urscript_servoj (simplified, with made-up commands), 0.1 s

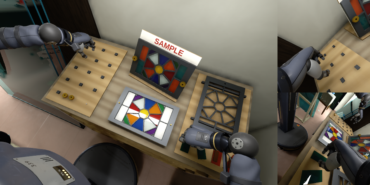R joints 35 64 -34 99 106 -87 -75, 431 -315 49, -1 0 -100, -16 99 0, 14, tips 16 26 123, 16 66 124, 6 43 73, -10 40 65, -21 39 59. L joints 93 68 -97 112 61 -60 51, 550 304 113, 0 0 -100, -100 3 0, 25, tips 15 -19 124, 15 -75 126, 6 -43 74, -10 -40 66, -21 -39 59. Torso joints 671. Base. Camera 270 -194 708, 34 25 -91, 54 -84 -3
right: servoj([0.6088, 1.1220, -0.5964, 1.7256, 1.8512, -1.5271, -1.3174])
right: rq_move(219)
right: set_thumb([0.016, 0.026, 0.123])
right: set_index([0.016, 0.066, 0.124])
right: set_middle([0.006, 0.043, 0.073])
right: set_ring([-0.010, 0.040, 0.065])
right: set_little([-0.021, 0.039, 0.059])
left: servoj([1.6148, 1.1876, -1.6975, 1.9634, 1.0611, -1.0400, 0.8988])
left: rq_move(189)
left: set_thumb([0.015, -0.019, 0.124])
left: set_index([0.015, -0.075, 0.126])
left: set_middle([0.006, -0.043, 0.074])
left: set_ring([-0.010, -0.040, 0.066])
left: set_little([-0.021, -0.039, 0.059])
set_torso([0.671])
set_base([0.000, 0.000, 0.0000])

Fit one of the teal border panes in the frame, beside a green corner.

right: servoj([0.5982, 1.1236, -0.5969, 1.7277, 1.8470, -1.5166, -1.3235])
right: rq_move(192)
right: set_thumb([0.015, 0.019, 0.125])
right: set_index([0.015, 0.074, 0.126])
right: set_middle([0.007, 0.043, 0.074])
right: set_ring([-0.010, 0.040, 0.066])
left: set_middle([0.006, -0.044, 0.074])
left: set_ring([-0.010, -0.041, 0.066])
left: set_little([-0.022, -0.039, 0.059])
set_base([0.000, 0.000, 0.0002])
